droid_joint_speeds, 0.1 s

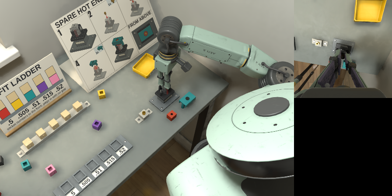R joints 78 102 -69 116 -69 103 -159, 607 -118 914, 0 1 -100, 39 -92 -1, 10. Torso joints 561. Base. Camera 8 360 1919, 47 -31 -82, -55 -83 0

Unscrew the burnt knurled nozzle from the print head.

[0.13, 0.36, -0.25, -0.03, 0.26, -0.38, 2.00, 0.79, 0.009, 0.000, 0.000, 0.00]
